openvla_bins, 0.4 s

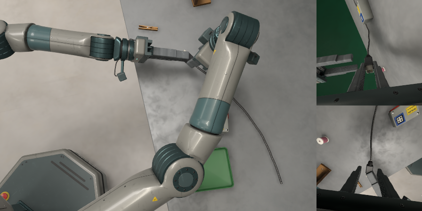R 120 -150 868, -22 4 98, -62 76 -17, 50. L 82 -160 920, 97 7 23, -23 3 97, 25. Camera 955, 0 -26 -97

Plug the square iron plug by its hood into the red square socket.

122 130 155 130 128 128 99 128 127 128 128 128 128 30
